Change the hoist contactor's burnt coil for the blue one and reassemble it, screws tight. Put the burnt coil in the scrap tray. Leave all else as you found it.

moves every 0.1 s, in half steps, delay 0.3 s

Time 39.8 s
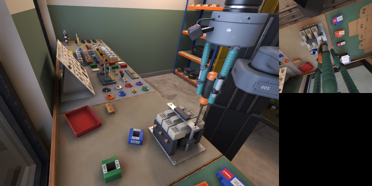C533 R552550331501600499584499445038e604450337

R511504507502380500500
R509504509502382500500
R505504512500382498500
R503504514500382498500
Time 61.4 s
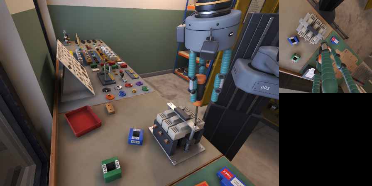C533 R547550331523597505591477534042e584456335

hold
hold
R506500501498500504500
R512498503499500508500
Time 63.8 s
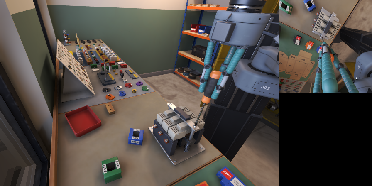C533 R555550336499600502477498597032e608449340

R490502501504376498500e488500503
R490502499504376500500
R490502497502374500500
R488502495502374500500
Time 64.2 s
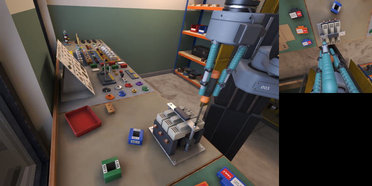C533 R553550337499600500410499543031e606449342

R489500495502382502500
R493500495500424502500
R496500498500470502500
hold
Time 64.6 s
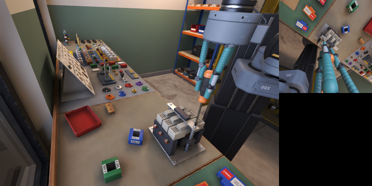C533 R551550336499600500410499457031e603449344

hold
R504502502502542502500
R508502503502592502500
R512502501502614502500
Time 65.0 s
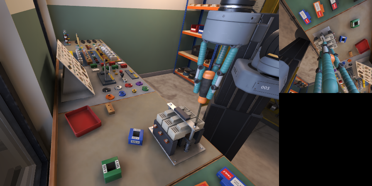C533 R550550335499600499428499431031e602449346

R512504497502618500500
R509504493500618500500
R505504489500616498500
R503504492498618498500
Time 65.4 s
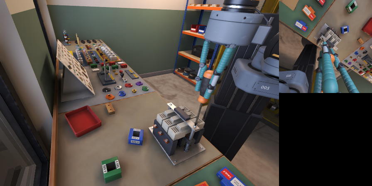C533 R552550336497600501403498477031e605449343

R501504494496618500500
R502504496496618500500
R500504496498616500500
R500504496498616500500
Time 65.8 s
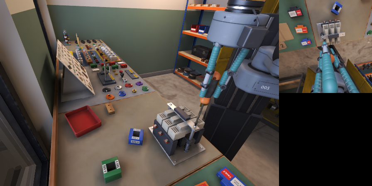C533 R553550335499600504413497550031e605449340

R498504498498618500500
R498504498498618500500
R498504500498616502500
R500504500498616502500
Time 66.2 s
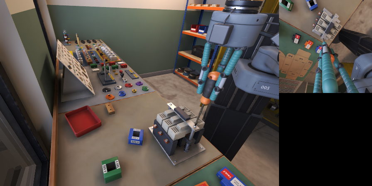C533 R553550334502600503492497600031e604450339

R498504500498618502500
R498504498500618500500
R498504498500618500500
R498504500500616502500
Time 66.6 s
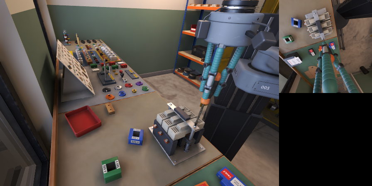C533 R553550334503600500571498571031e603450338

R500504502498616502500
R500504502500616500500
R498504500500610500500
R498504500500570500500
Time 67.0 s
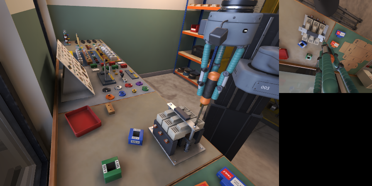C533 R553550334502600498600498492031e604450338

R500504500500526500500
hold
hold
R498504498502452500500
